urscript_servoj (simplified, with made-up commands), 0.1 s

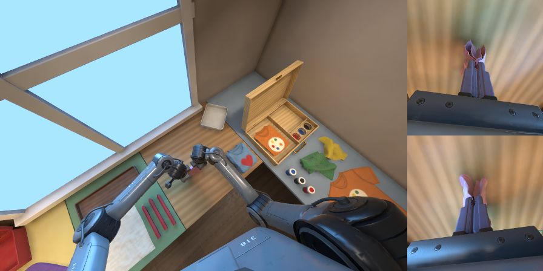R joints -1 -5 -13 90 -44 -90 -46, 380 -64 129, -2 8 -100, -98 -22 0, 5. L joints 40 18 -76 86 -73 -44 65, 360 28 130, 2 -8 -100, 98 22 0, 4. Torso joints 637. Base. Head -25 67. Camera 213 -24 966, 36 -17 -92, -42 -91 0
right: servoj([-0.0174, -0.0868, -0.2216, 1.5737, -0.7618, -1.5786, -0.8082])
right: rq_move(241)
left: servoj([0.6992, 0.3156, -1.3230, 1.4937, -1.2819, -0.7748, 1.1363])
left: rq_move(244)
set_torso([0.637])
set_base([0.000, 0.000, 0.0000])
set_head([-0.4290, 1.1621])

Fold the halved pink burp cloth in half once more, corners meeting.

right: servoj([-0.0219, -0.0636, -0.2447, 1.5743, -0.7540, -1.5514, -0.7943])
right: rq_move(237)
left: servoj([0.6905, 0.3162, -1.3322, 1.4945, -1.2600, -0.7935, 1.1347])
left: rq_move(253)
set_base([0.000, 0.000, 0.0001])
